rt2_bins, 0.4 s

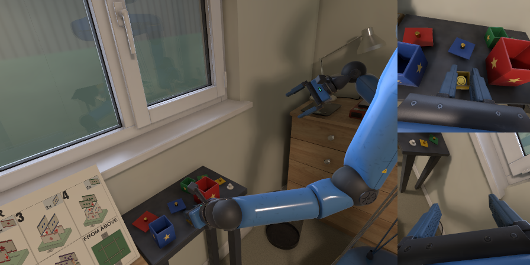R 478 35 262, 68 46 -57, 69 -11 72, 94. L 457 584 39, 82 5 -57, 6 -100 0, 27. Base. Camera -62 825 593, 78 -46 -42, -55 -83 -11

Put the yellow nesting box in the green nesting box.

0 128 128 128 128 128 128 0 128 128 129 124 164 141 234 128 128 128
